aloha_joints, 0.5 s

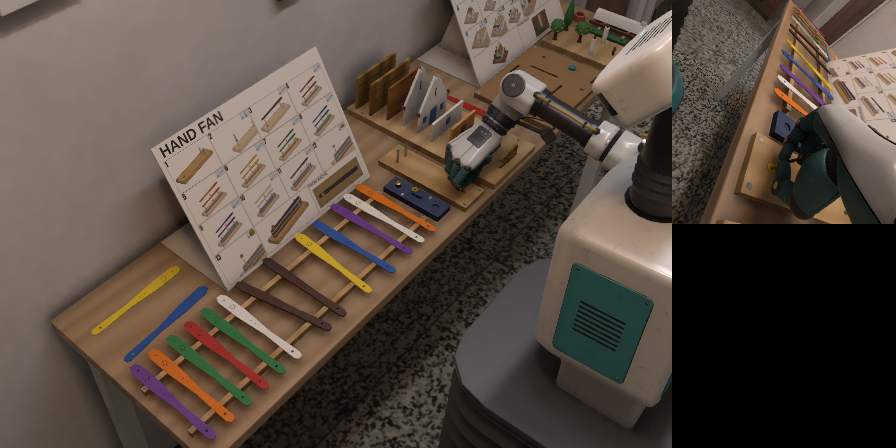R joints 12 47 92 89 -85 -79, 431 -361 810, 14 10 -98, 15 98 12, 0, tips 17 37 106, 20 52 108, 6 43 68, -10 41 61, -21 40 55. Torso joints 324. Base. Camera -102 678 1866, 45 -53 -72, -77 -64 0
[0.214, 0.824, 1.613, 1.556, -1.481, -1.382, 0.00, 0.017, 0.037, 0.106, 0.020, 0.052, 0.108, 0.006, 0.043, 0.068, -0.010, 0.041, 0.061, -0.021, 0.040, 0.055, 0.324, 0.000, 0.000, 0.000]

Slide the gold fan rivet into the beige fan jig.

[0.214, 0.824, 1.614, 1.556, -1.481, -1.381, 0.12, 0.017, 0.028, 0.106, 0.018, 0.065, 0.108, 0.006, 0.043, 0.071, -0.010, 0.041, 0.062, -0.021, 0.040, 0.056, 0.324, 0.000, 0.000, 0.000]
